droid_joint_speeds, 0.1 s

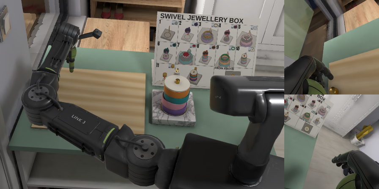R joints 125 45 -78 120 -86 100 -105, 381 -142 321, 0 0 -100, 100 0 0, 96, tips 15 -12 123, 21 106 124, 4 106 125, -13 107 122, -28 104 102. L joints 100 80 -91 72 70 -67 33, 491 642 138, 1 -1 -100, -79 -62 0, 26, tips 15 -18 125, 15 -76 126, 6 -43 74, -9 -40 66, -21 -39 60. Torso joints 319. Base. Camera -504 105 951, 74 19 -65, 30 -95 7

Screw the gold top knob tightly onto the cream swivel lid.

[0.00, 0.01, 0.00, 0.00, 0.00, 0.00, 0.00, 0.00, 0.000, 0.000, 0.000, 0.000, 0.000, 0.000, 0.000, 0.000, 0.000, 0.000, 0.000, 0.000, 0.000, 0.000, 0.000, -0.33, -0.14, -0.02, -0.78, 0.26, 0.49, -0.45, 0.73, 0.000, 0.000, 0.000, 0.000, 0.000, 0.000, 0.000, 0.000, 0.000, 0.000, 0.000, 0.000, 0.000, 0.000, 0.000, 0.000, 0.000, 0.000, 0.00]
